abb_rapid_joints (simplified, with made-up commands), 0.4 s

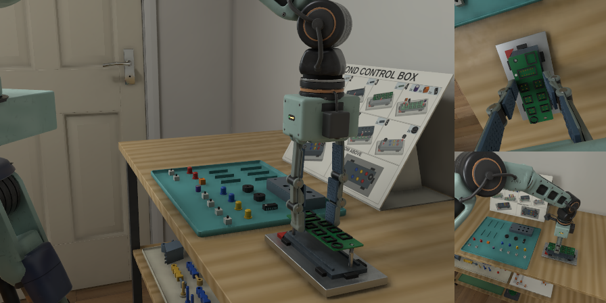R joints -14 58 -18 72 19 53 45, 644 39 72, 0 0 -100, 79 61 0, 48. Torso joints 398. Base. Camera 708 -655 338, -28 93 -24, 96 29 0
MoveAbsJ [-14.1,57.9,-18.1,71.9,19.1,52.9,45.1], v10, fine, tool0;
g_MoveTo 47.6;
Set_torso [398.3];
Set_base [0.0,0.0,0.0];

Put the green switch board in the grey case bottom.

MoveAbsJ [-14.0,58.9,-17.9,71.4,19.2,52.4,45.2], v30, fine, tool0;
g_MoveTo 38.3;
Set_base [-0.2,0.1,0.0];
